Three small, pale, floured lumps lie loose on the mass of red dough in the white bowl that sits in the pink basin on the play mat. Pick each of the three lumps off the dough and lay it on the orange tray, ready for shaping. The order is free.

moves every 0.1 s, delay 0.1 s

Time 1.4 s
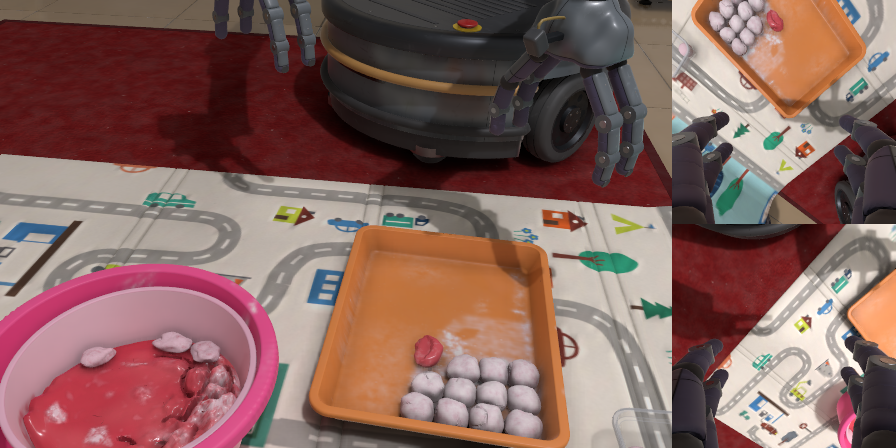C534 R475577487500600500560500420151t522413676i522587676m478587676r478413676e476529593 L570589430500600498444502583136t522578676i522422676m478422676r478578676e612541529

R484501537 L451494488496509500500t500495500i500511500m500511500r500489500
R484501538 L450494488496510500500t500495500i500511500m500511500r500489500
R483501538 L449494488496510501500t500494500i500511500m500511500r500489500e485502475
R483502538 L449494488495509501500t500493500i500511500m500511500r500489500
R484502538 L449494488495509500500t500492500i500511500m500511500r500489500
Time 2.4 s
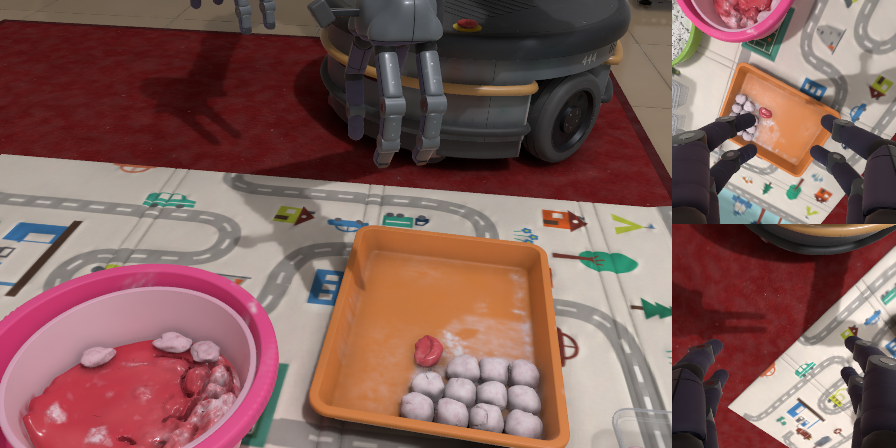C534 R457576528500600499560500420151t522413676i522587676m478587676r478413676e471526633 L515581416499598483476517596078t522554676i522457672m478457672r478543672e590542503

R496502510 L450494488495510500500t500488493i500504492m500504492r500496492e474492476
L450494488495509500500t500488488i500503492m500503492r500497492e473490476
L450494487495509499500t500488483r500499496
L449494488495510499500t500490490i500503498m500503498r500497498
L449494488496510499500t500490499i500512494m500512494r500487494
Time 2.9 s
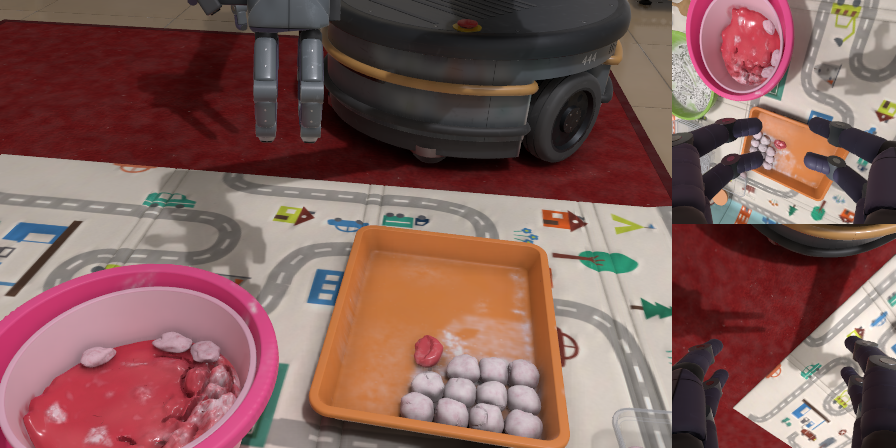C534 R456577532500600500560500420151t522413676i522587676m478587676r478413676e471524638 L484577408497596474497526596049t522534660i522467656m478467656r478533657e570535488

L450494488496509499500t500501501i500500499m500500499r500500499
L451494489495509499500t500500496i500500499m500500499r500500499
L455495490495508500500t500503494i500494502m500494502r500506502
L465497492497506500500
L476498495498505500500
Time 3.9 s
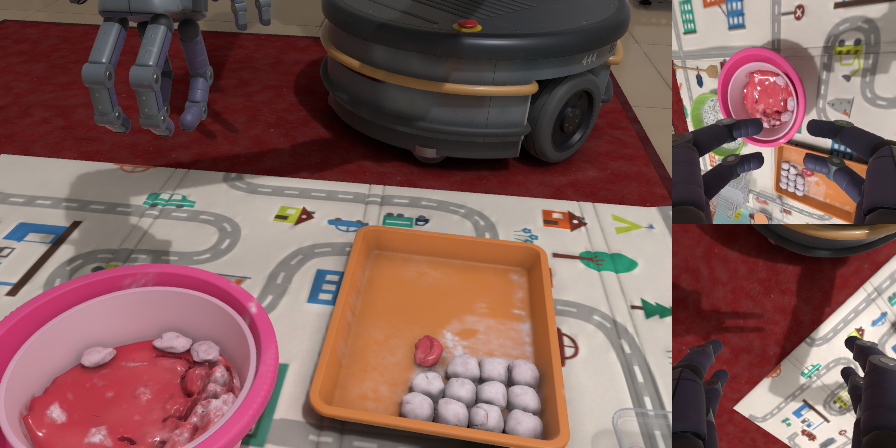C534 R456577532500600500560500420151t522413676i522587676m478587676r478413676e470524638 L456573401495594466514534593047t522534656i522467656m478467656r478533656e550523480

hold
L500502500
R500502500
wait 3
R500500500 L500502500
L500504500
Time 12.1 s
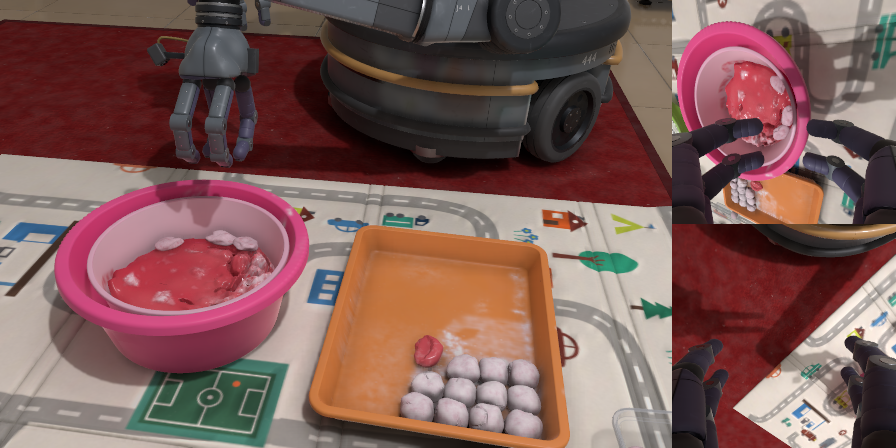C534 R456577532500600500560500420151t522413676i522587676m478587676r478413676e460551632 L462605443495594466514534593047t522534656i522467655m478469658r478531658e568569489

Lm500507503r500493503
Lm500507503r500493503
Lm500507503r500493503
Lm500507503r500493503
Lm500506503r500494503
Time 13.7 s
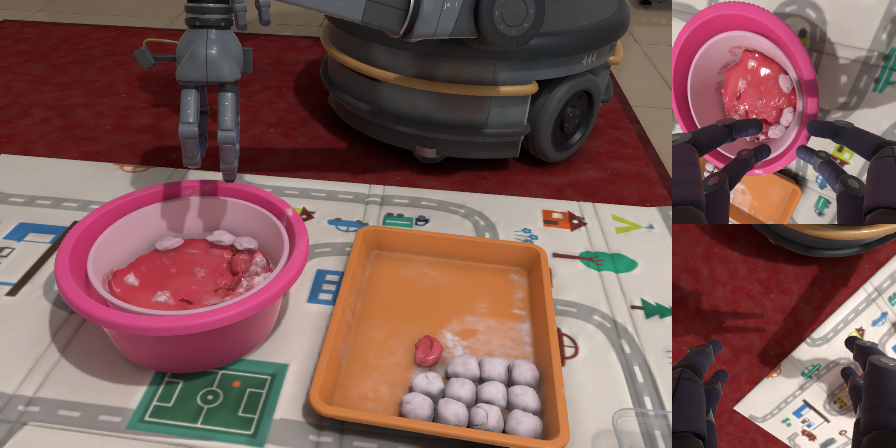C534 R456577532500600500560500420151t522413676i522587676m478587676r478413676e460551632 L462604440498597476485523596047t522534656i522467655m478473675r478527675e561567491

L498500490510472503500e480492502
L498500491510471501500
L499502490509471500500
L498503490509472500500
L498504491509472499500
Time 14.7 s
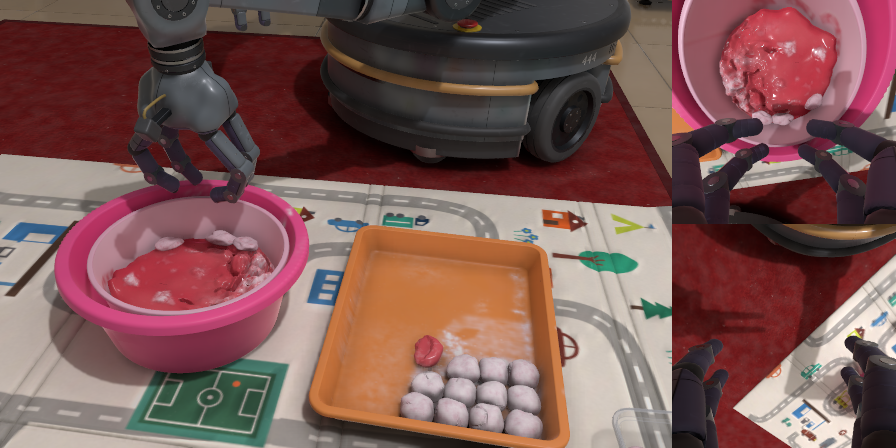C534 R456577532500600500560500420151t522413676i522587676m478587676r478413676e460551632 L460607430504599514405499532047t522533656i522467655m478471676r478529676e539555491

L500504497502493499500
hold
L500501500499500500500
hold
L500502500
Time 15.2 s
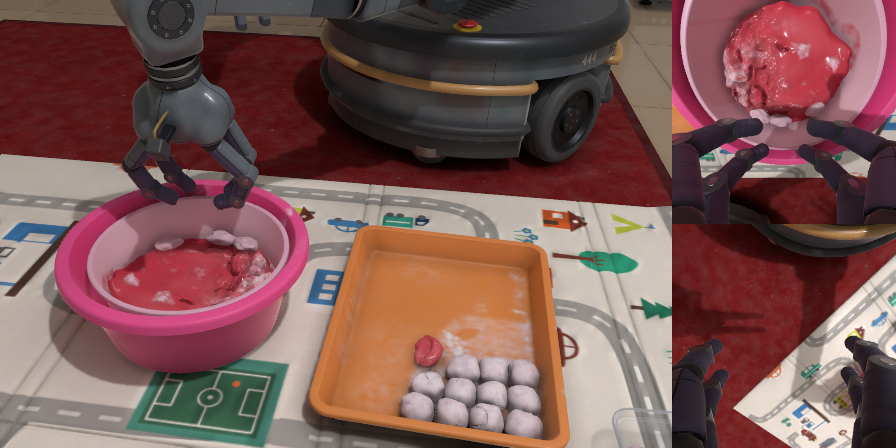C534 R456577532500600500560500420151t522413676i522587676m478587676r478413676e460551632 L460609429503598519402500518047t522533656i522467655m478471676r478529676e536552490

L500509499500500500500
L501519498
L502527498
L502530499500499500500
L501530499
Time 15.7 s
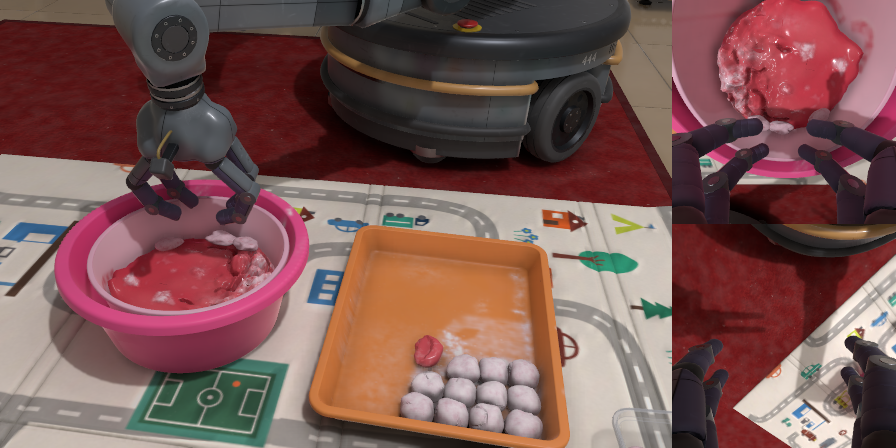C534 R456577532500600500560500420151t522413676i522587676m478587676r478413676e460551632 L460616429504598519402500518047t522533656i522467655m478471676r478529676e537552489

L500527499e503501496
L499521500e503501497
L500515500
L500512500
L501512500
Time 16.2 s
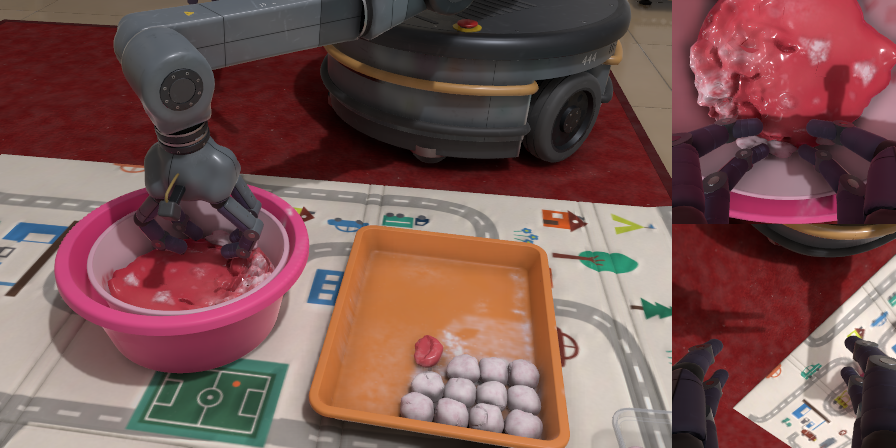C534 R456577532500600500560500420151t522413676i522587676m478587676r478413676e460551632 L460628428504598519401501517047t522533656i522467655m478472676r478529676e537552487

L501509501
hold
hold
Lm500507502r500492502
hold
Lm500508502r500491501
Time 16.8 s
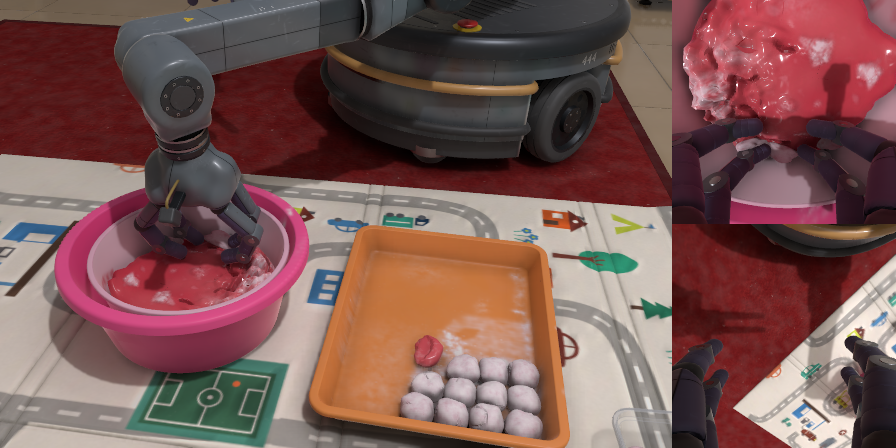C534 R456577532500600500560500420151t522413676i522587676m478587676r478413676e460551632 L460630428504598519401500517047t522533656i522467655m478475676r478527677e537552487

Lm500510500r500488499
Lm500511499r500487498
Lm500512498r500487498
Lm500513497r500486496
Lr500486496
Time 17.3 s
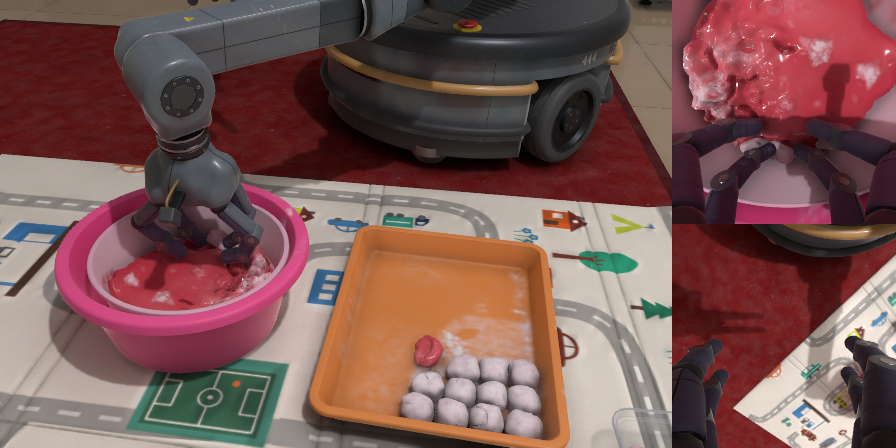C534 R456577532500600500560500420151t522413676i522587676m478587676r478413676e460551632 L460629428503598519401500517047t522533656i522467655m478481678r478522679e537552487

Lr500486496
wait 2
L501504501
L502502502
L502500502
L501498502
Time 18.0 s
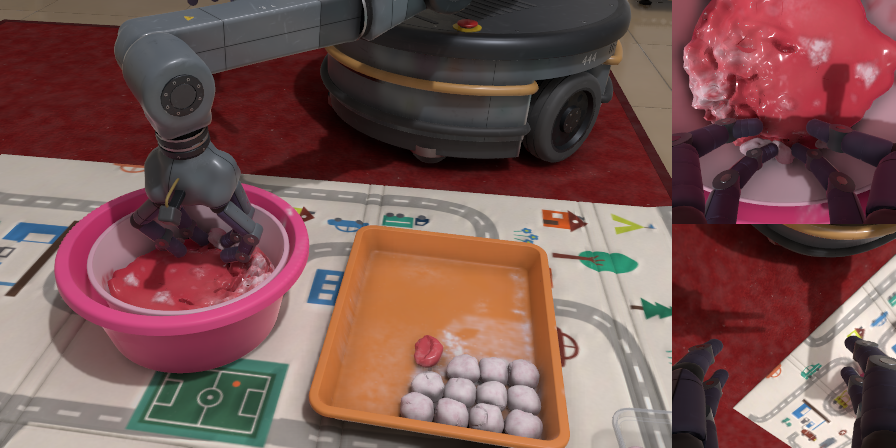C534 R456577532500600500560500420151t522413676i522587676m478587676r478413676e460551632 L460629429503598519401500517047t522533656i522467655m478484677r478518678e538552488

L501493502
L501487501
L500479500
L499473500
L500469500
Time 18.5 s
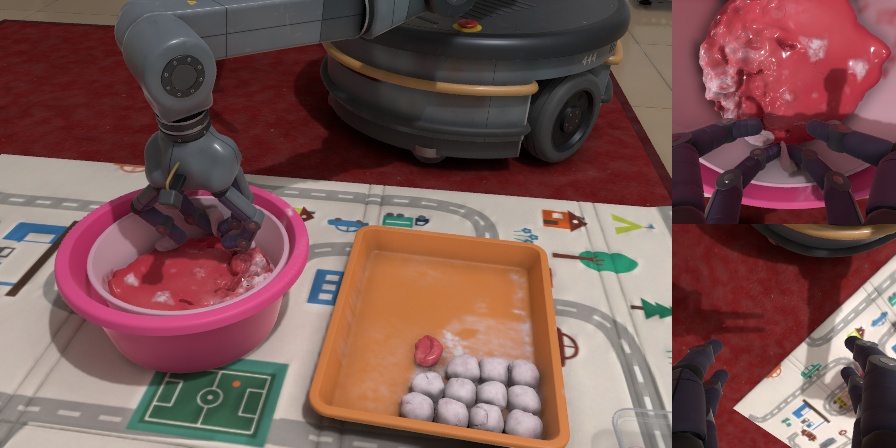C534 R456577532500600500560500420151t522413676i522587676m478587676r478413676e460551632 L461623429503598518401500517047t522533656i522467655m478489676r478511676e538553489

L500468500
L500475500
L500483500
L500492500
hold
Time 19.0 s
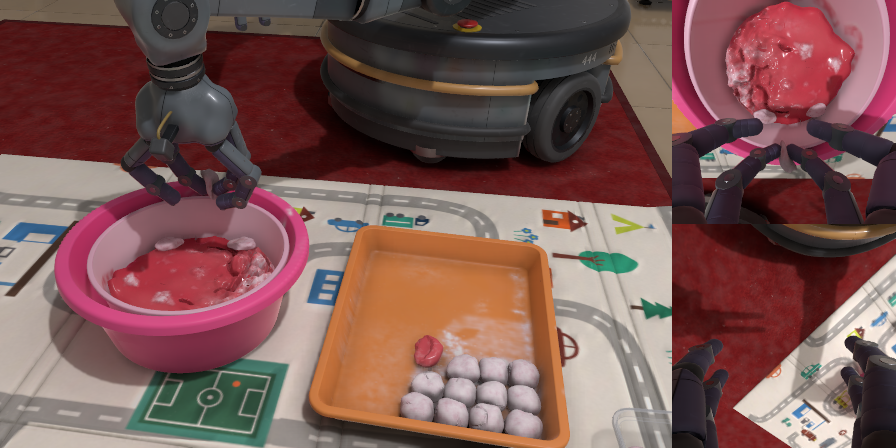C534 R456577532500600500560500420151t522413676i522587676m478587676r478413676e460551632 L461608429503598518401500517047t522534656i522467655m478489676r478511676e537553490

hold
L500501500
hold
Le505501494
Le509502490
Le510502489
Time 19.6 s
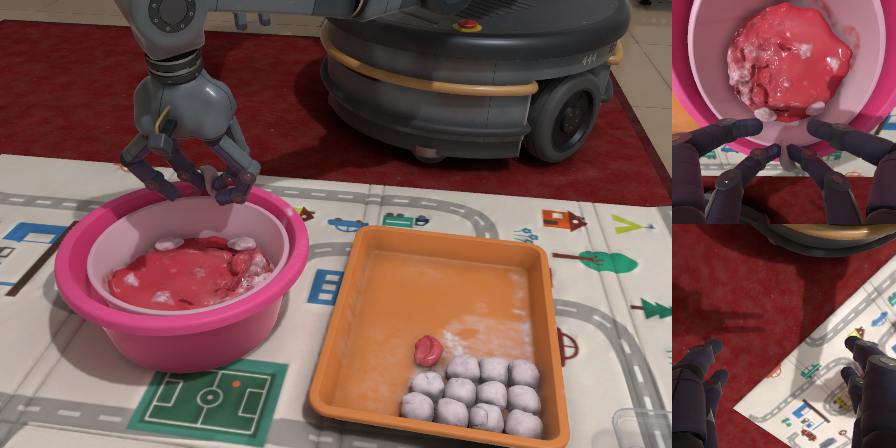C534 R456577532500600500560500420151t522413676i522587676m478587676r478413676e460551632 L460607429504598518401501517047t522534656i522467655m478489676r478511676e539553487

L505500500
L514499499499500501500
L527497498498500501500
L539496497498500500500e530522506
L546496497497500500500
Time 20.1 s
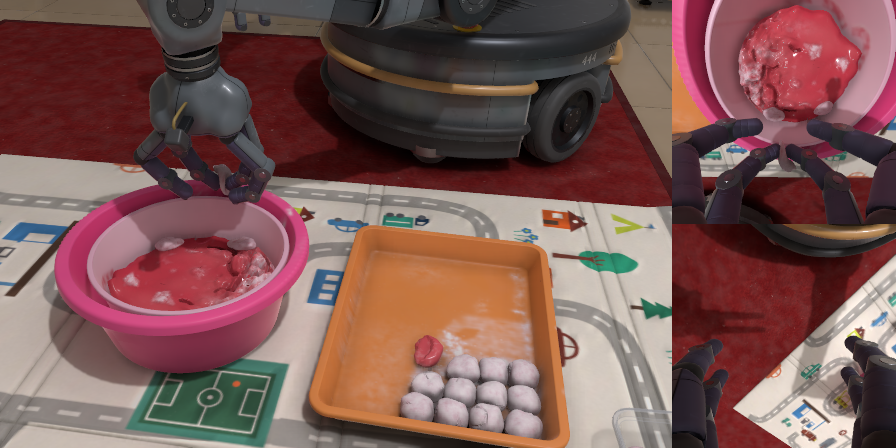C534 R456577532500600500560500420151t522413676i522587676m478587676r478413676e460551632 L469606428502599516401500517047t522534656i522467655m478489676r478511676e549561488

L550497496496500500500e543522503
L552500496497500500500e554519493
L552506496497500500500e560514489
L551513496497501500500e558511495
L549519497497501500500e551509504
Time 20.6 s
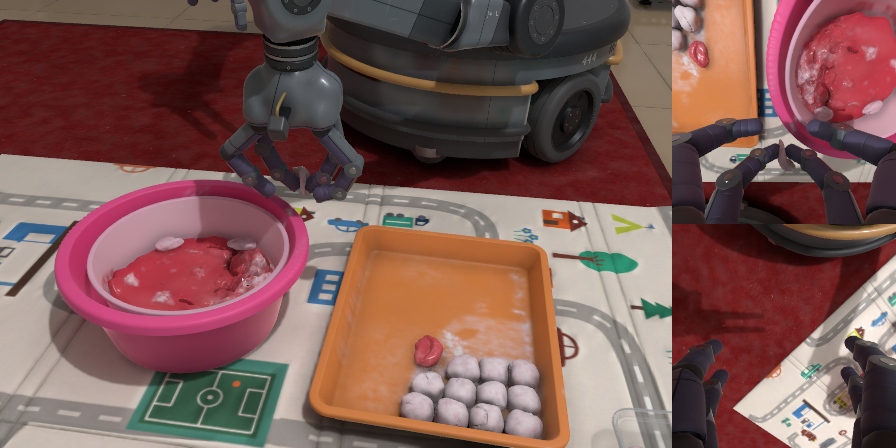C534 R456577532500600500560500420151t522413676i522587676m478587676r478413676e460551632 L494605426501600509401500517047t522534656i522467655m478489676r478511676e572569488

L546524497497500500500e551506505
L544527497497500500500e552501503
L543529497498500501500e547500508
L542530497498500501500
L535530497497500500500
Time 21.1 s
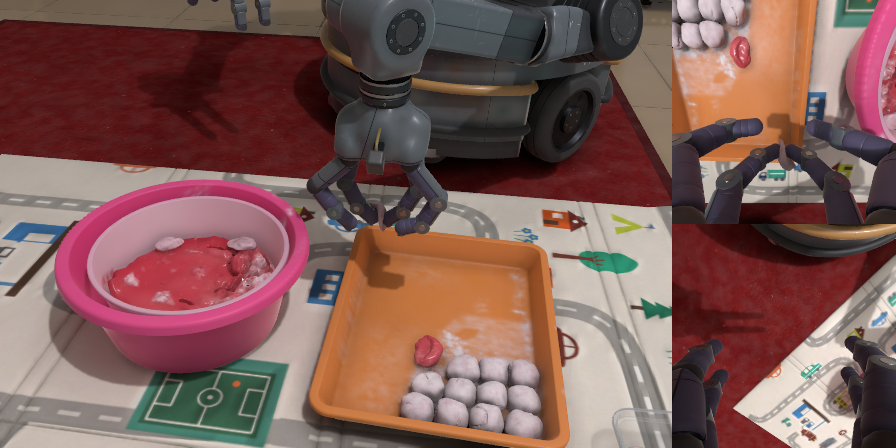C534 R456577532500600500560500420151t522413676i522587676m478587676r478413676e460551633 L519618424500600503402500518047t522534656i522467655m478489676r478511676e600572491

L524530498
L513529499
L505528500
L501523500
L500517500e503499500
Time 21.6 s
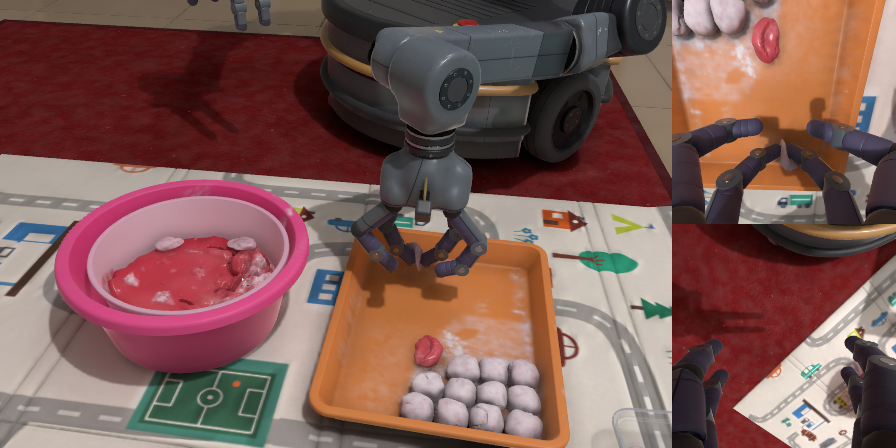C534 R456577532500600500560500420151t522413676i522587676m478587676r478413676e460551632 L530634423500600501402500518047t522534656i522467655m478489676r478510676e609572496

L500510500
hold
hold
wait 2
Lm500491500r500508500
Lm500492499r500507499
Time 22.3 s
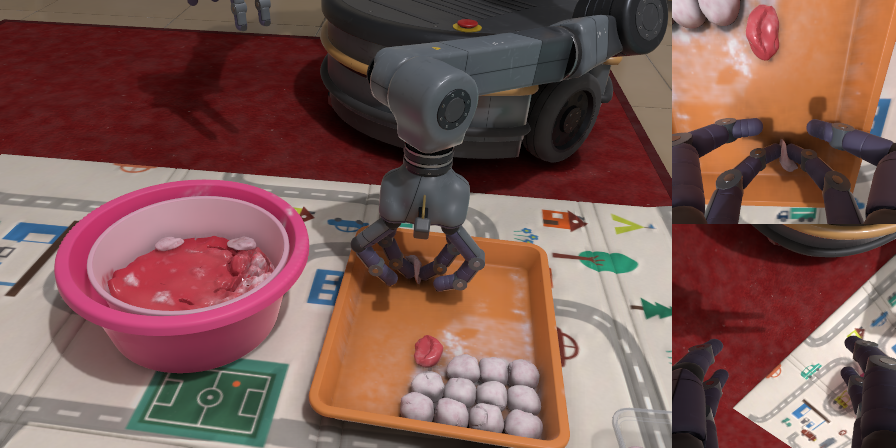C534 R456577532500600500560500420151t522413676i522587676m478587676r478413676e460551632 L531638423500600500402500518047t522534656i522467655m478489676r478510676e610572496

Lm500492499r500508499
Lm500490500r500510500
Lm500488501r500511501
Lm500489501r500512501
hold
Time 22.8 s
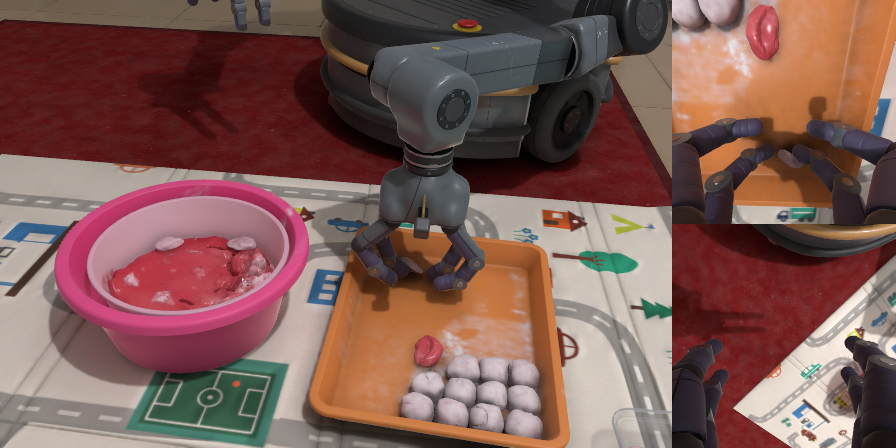C534 R456577532500600500560500420151t522413676i522587676m478587676r478413676e460551632 L531638423500600500402500518047t522534656i522467655m478476675r478523675e610572496

hold
hold
hold
L500492500
L499481500
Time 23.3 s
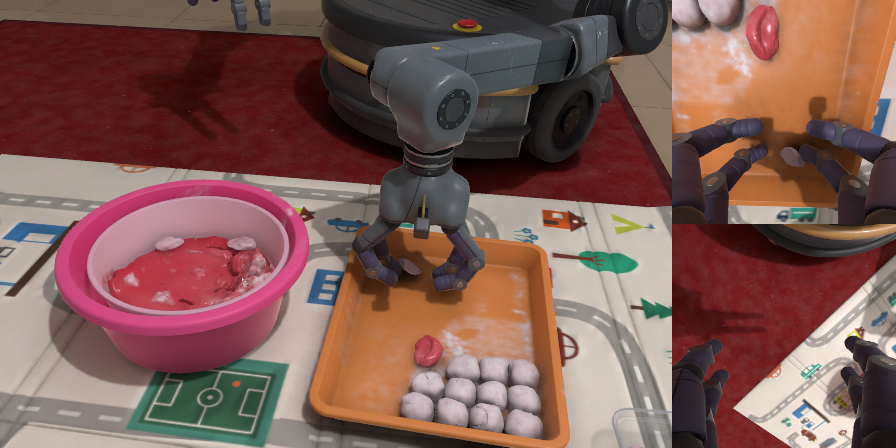C534 R456577532500600500560500420151t522413676i522587676m478587676r478413676e460551632 L531638424500600500402500518047t522533656i522467655m478470676r478531676e610572496

L496472500
L491467500500501500500
L480467500501505498500
L468471500501509496500e474496474
L460474500502511495500e467494470
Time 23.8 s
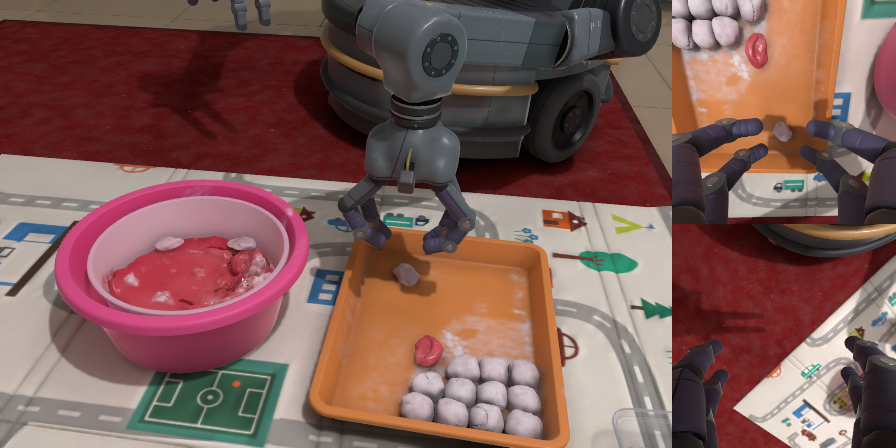C534 R456577532500600500560500420151t522413676i522587676m478587676r478413676e460551632 L524621424502600500403501523047t522533656i522467655m478469676r478531676e606572493

L457475500502512495500
L456475500502512496500
L455476500502512496500
L453480501502513496500
L452484501502513495500
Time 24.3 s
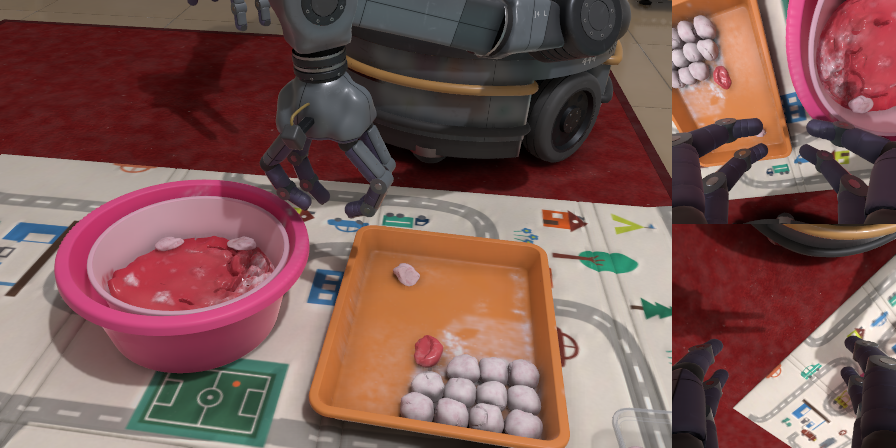C534 R456577532500600500560500420151t522413676i522587676m478587676r478413676e460551632 L498606424512599502412510547047t522533656i522467655m478469676r478531676e580566477

L451492501503513495500e452478482
L450499501503513496500e453475486
L454506500503511497500
L461511501502509498500
L473514501501506499500
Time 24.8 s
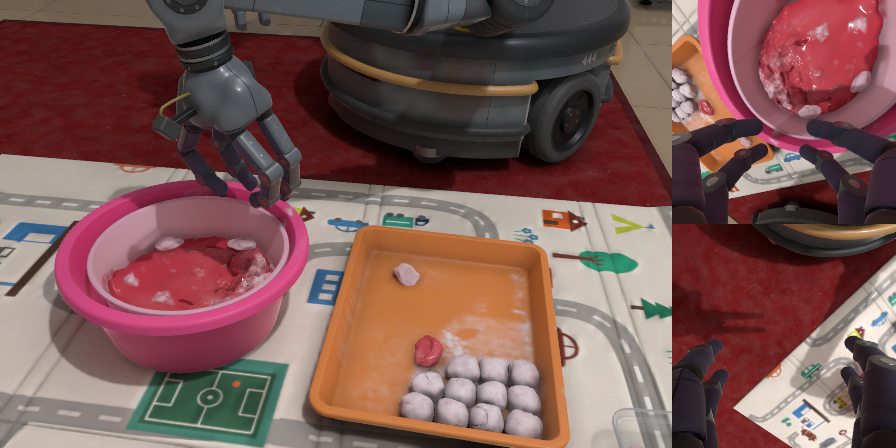C534 R456577532500600500560500420151t522413676i522587676m478587676r478413676e460551632 L475605424522598504425514564047t522533656i522467655m478469676r478531676e558555471

L483513501501503500500
L491509500
L497504500500501501500
hold
hold
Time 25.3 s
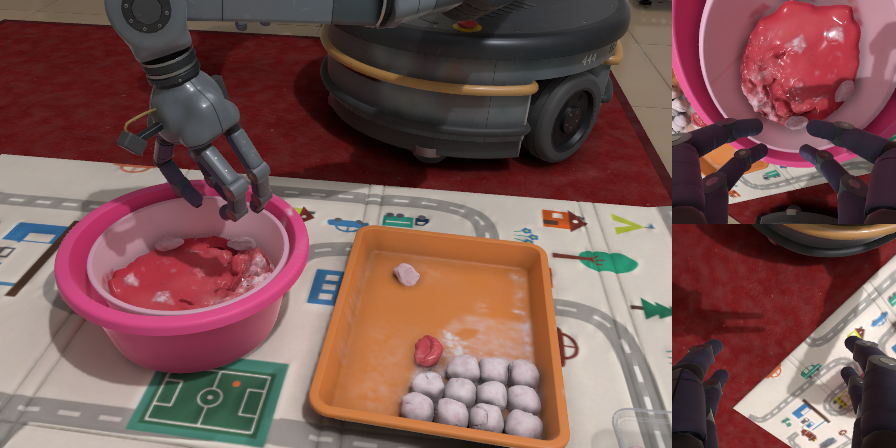C534 R456577532500600500560500420151t522413676i522587676m478587676r478413676e460551632 L468609424523597504428514568047t522533656i522467655m478469676r478531676e548550471

L498510501500497500500
L497519502500493500500
L496527503500491500500
L496530502499491501500
L497529502499495501500
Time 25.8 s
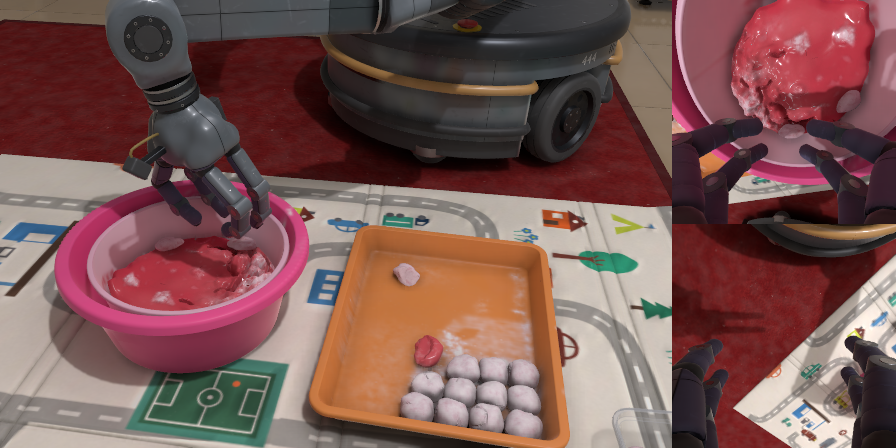C534 R456577532500600500560500420151t522413676i522587676m478587676r478413676e460551633 L467618425523597507422514560047t522533656i522467655m478469676r478531676e546550473

L499526500
L499521500500500500500
L499515500
L500511500
L500511500
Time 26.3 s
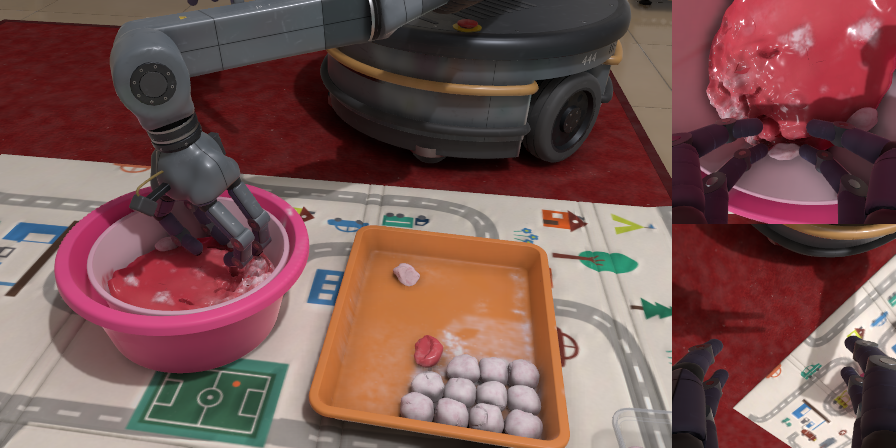C534 R456577532500600500560500420151t522413676i522587676m478587676r478413676e460551632 L466628426523597507420514558047t522533656i522467655m478469676r478530676e543549475

hold
L501507500
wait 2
Lm500509501r500492502
Lm500507502r500493502
Lm500508502r500493502
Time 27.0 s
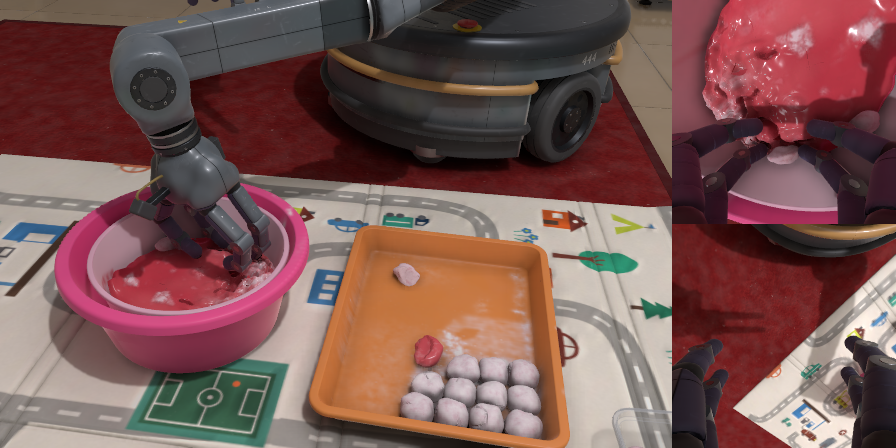C534 R456577532500600500560500420151t522413676i522587676m478587676r478413676e460551633 L466630425523597507420514558047t522534656i522467655m478470676r478528675e542548476

Lm500510500r500490500
Lm500512499r500489499
Lm500513498r500488498
Lm500513498r500487498
Lm500514497r500487497
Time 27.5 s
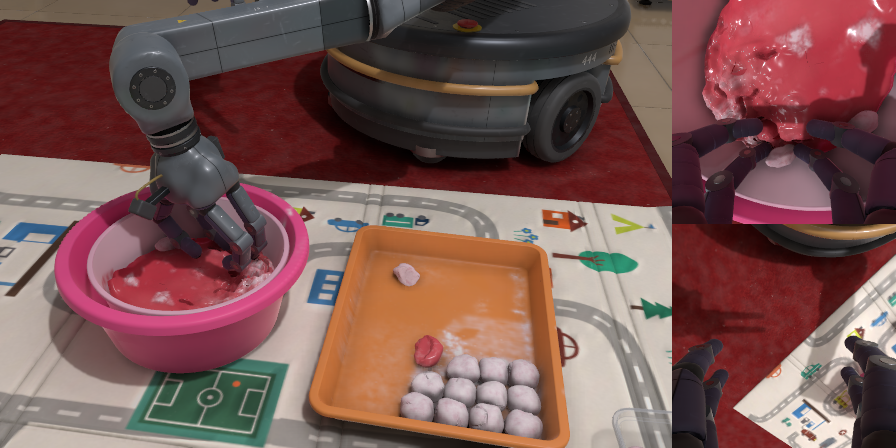C534 R456577532500600500560500420151t522413676i522587676m478587676r478413676e460551633 L466629425522597507420514558047t522533656i522467655m478475678r478522678e542548476

Lm500514497r500487497
Lm500514497r500487497
Lm500514497
hold
Lm500509498r500490498
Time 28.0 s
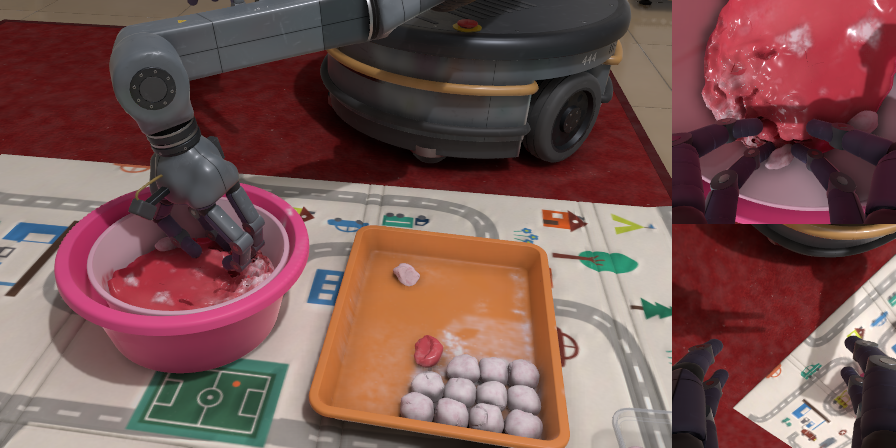C534 R456577532500600500560500420151t522413676i522587676m478587676r478413676e460551633 L466629425522597507420514558047t522533656i522467655m478480678r478519678e542548476

Lm500513496r500488496
hold
hold
Lm500512496
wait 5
L502504501
L503501501
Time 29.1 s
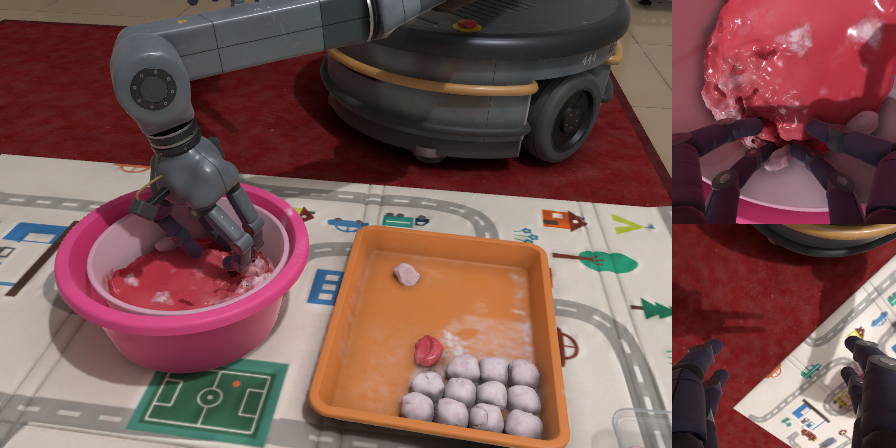C534 R456577532500600500560500420151t522413676i522587676m478587676r478413676e460551633 L466630425522597507420514558047t522533656i522467655m478482678r478518678e542548476

L503499501
L502497501
L502493501r500490497
L501494500
hold
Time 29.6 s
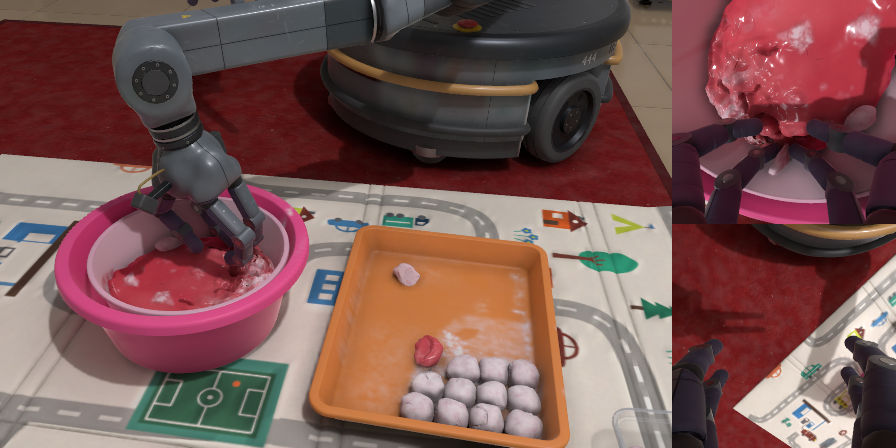C534 R456577532500600500560500420151t522413676i522587676m478587676r478413676e460551632 L467627426522597507420514558047t522533656i522467655m478489676r478512676e544550476

L500501500
L499499500
L498494500
L498487500
L499479499
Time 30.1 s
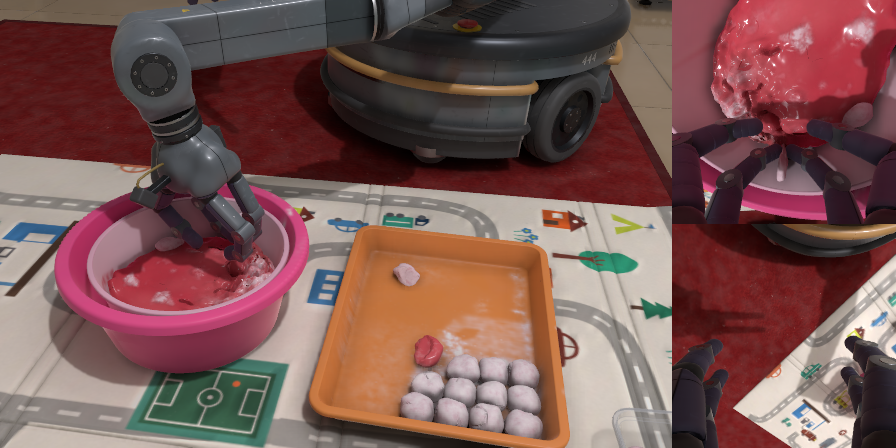C534 R456577532500600500560500420151t522413676i522587676m478587676r478413676e460551632 L466625426522597507420514558047t522534656i522467655m478490676r478511676e544550475

L500473500
L500469500
L500470500
L500476500
L500485500
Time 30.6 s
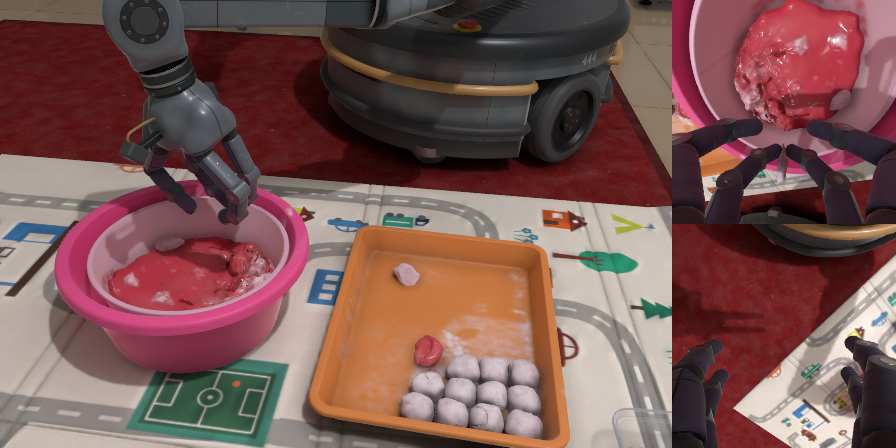C534 R456577532500600500560500420151t522413676i522587676m478587676r478413676e460551633 L466610426522597507420514558047t522534656i522467655m478490675r478511676e546550474

L500494500
hold
L500501500
hold
L501500499501501500500
L506500499501506501500
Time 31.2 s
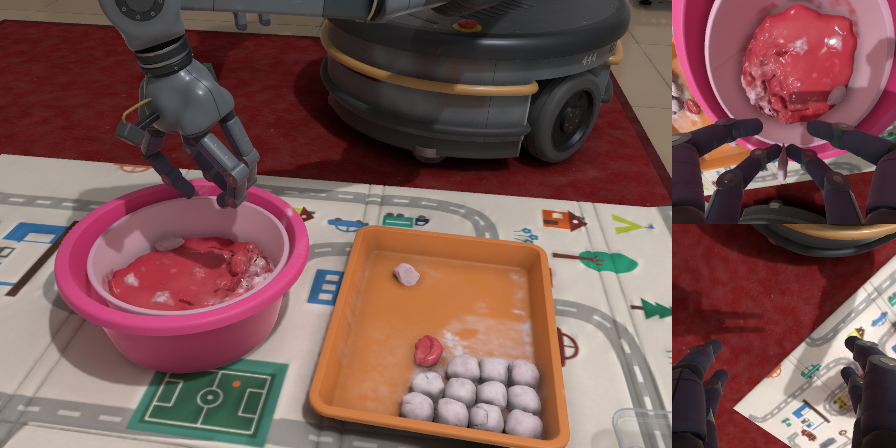C534 R456577532500600500560500420151t522413676i522587676m478587676r478413676e460551632 L466606426522597507420514558047t522534656i522467655m478490675r478511676e546549474

L513500497501512502500
L521500496503519503500e528511490
L525498495504524504500e534510488
L529497495504527504500
L530498495504528504500
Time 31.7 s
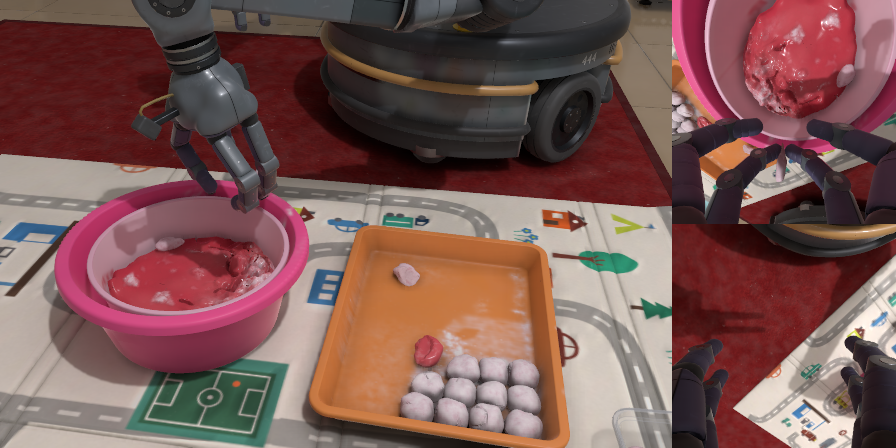C534 R456577532500600500560500420151t522413676i522587676m478587676r478413676e460551633 L476605424519598504443507582047t522534656i522467655m478490675r478511676e561555469

L530500494505529504500
L530501494505529504500
L531502493504528504500
L532505493504528504500
L532508494504528503500
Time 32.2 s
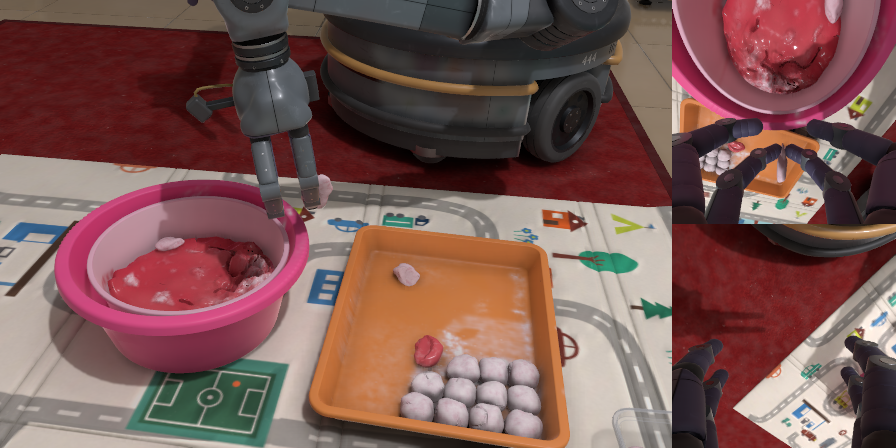C534 R456577532500600500560500420151t522413676i522587676m478587676r478413676e460551633 L491604421513599503489499599047t522534656i522467655m478490675r478511676e579557465

L532510494503528503500e542493490
L533513494502529503500
L534517494501529503500
L534520494501529503500
L535522493501529503500
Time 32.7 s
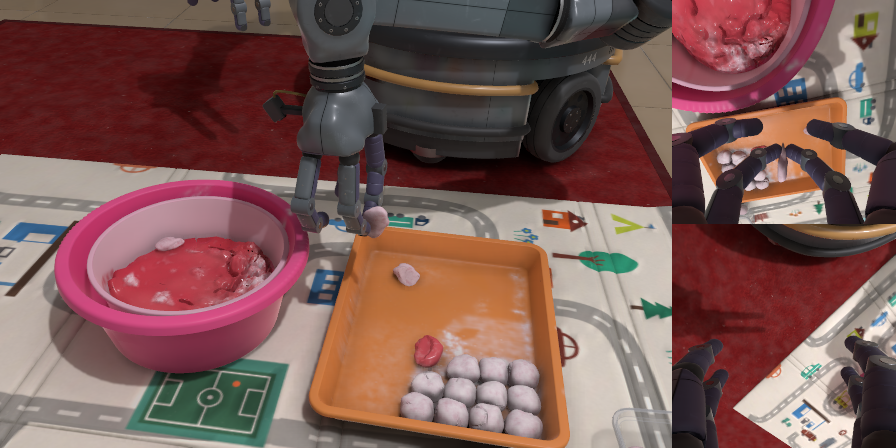C534 R456577532500600500560500420151t522413676i522587676m478587676r478413676e460551633 L509610418508600501543496590047t522534656i522467655m478490675r478511676e602553461

L535523493501528504500
L534523494501528504500
L532522495501528503500
L527521495501525502500
L519524496501516502500
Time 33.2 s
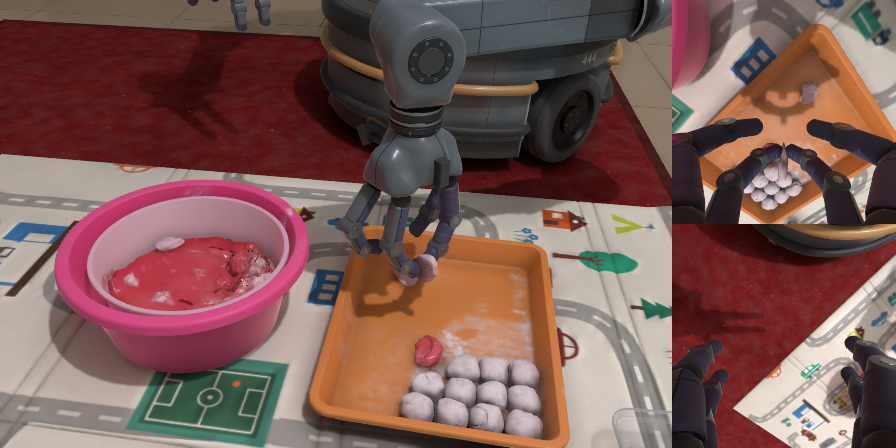C534 R456577532500600500560500420151t522413676i522587676m478587676r478413676e460551633 L529623414501600500586499551047t522534656i522467655m478490675r478511676e626542460

L512527498500507501500
L506527499500502500500
L501524500
L499518500
L500511500
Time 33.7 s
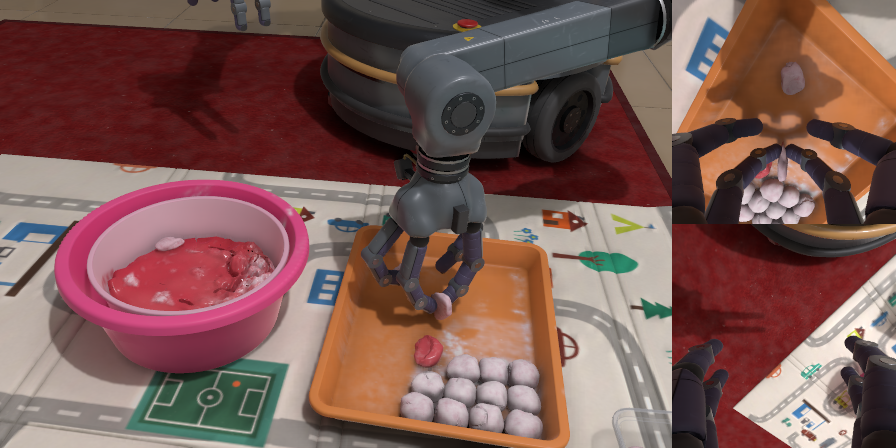C534 R456577532500600500560500420151t522413676i522587676m478587676r478413676e460551632 L533635413500600501591500541047t522534656i522467655m478490675r478511676e626544461

L501506500
hold
hold
hold
Lm500491500r500508500
hold
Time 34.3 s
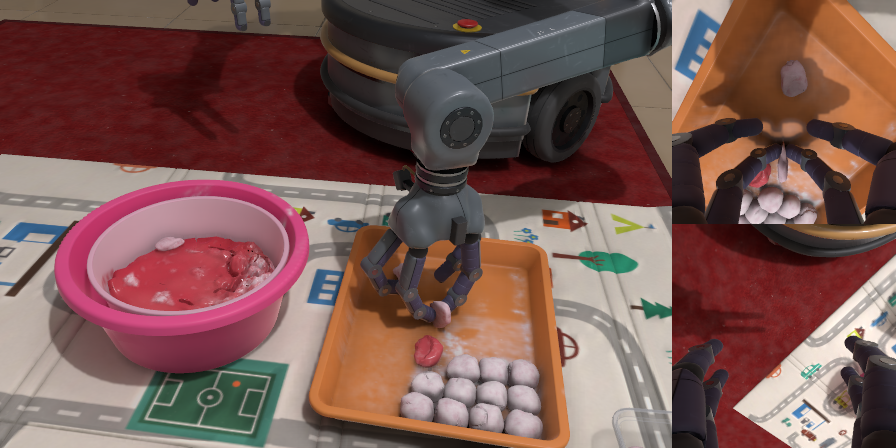C534 R456577532500600500560500420151t522413676i522587676m478587676r478413676e460551632 L533638413500600500591500541047t522534656i522467655m478490675r478511676e626545462

Lm500491500r500509500
Lm500490501r500510501
hold
Lr500505500
hold
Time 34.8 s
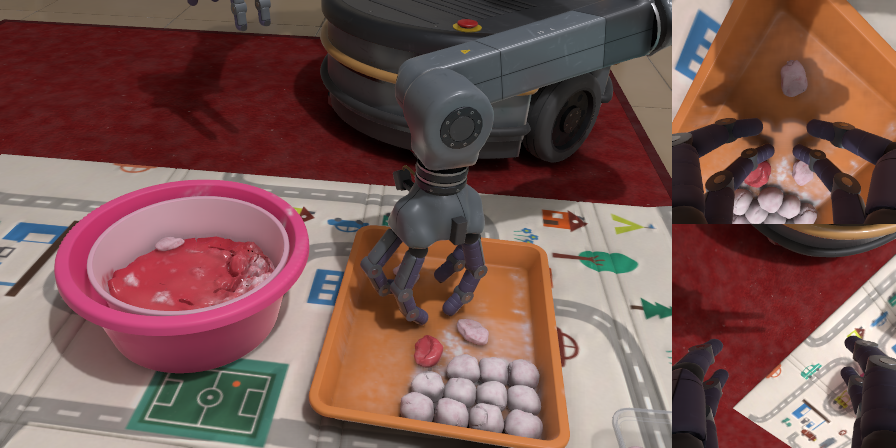C534 R456577532500600500560500420151t522413676i522587676m478587676r478413676e460551632 L533638413500600500591500541047t522534656i522467655m478476676r478524676e626545462

hold
hold
L500490500
L499479500
L496469500
L491466502500502500500
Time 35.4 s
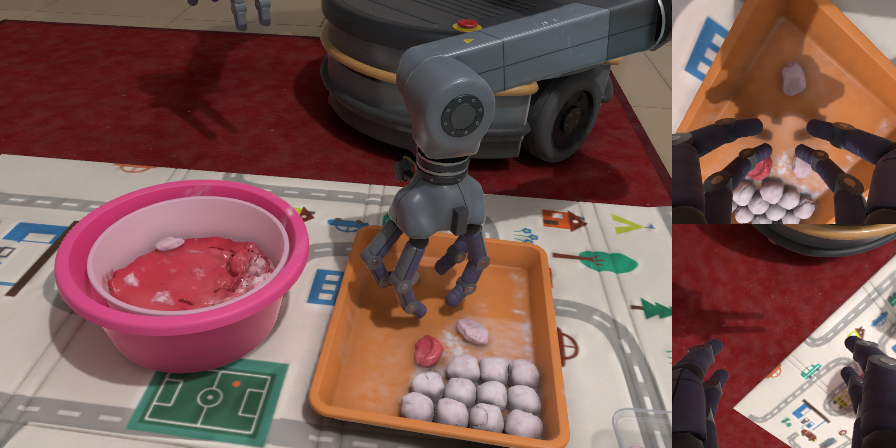C534 R456577532500600500560500420151t522413676i522587676m478587676r478413676e460551632 L533633413500600500591500541047t522534656i522467655m478475676r478525676e627543461

L487470503500512501500
L483479504501523502500
L477482505501529502500
L472480506501531502500
L470479507501531502500
